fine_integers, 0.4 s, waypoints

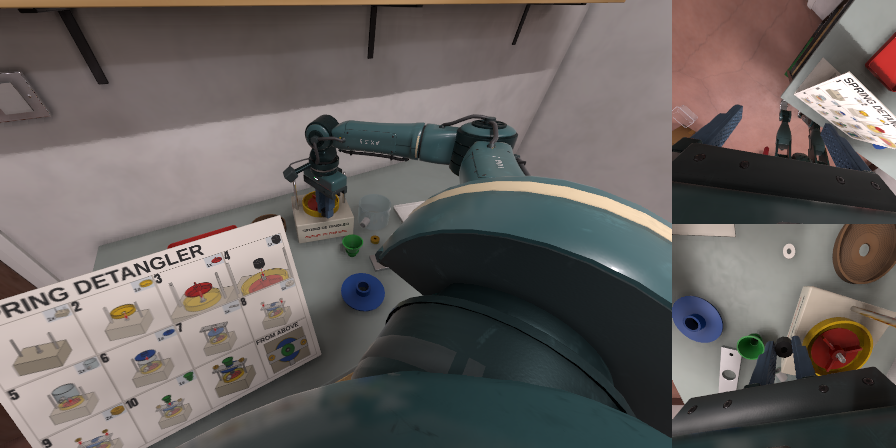R 437 -462 130, 0 0 -100, 99 -15 0, 22. L 464 230 390, 0 0 -100, 0 -100 0, 110. Base. Head -51 41. Camera 82 -65 550, 47 -58 -66, -78 -63 0
43691,-46150,13009,-23846,-20431,-48,2231,46357,22983,38980,31414,6,4,11000,0,0,0,-8928,7235

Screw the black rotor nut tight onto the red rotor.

48525,-50216,15667,-15195,-27513,-170,1706,46358,22986,38982,31412,6,0,11000,-21,-14,-1,-8901,7224
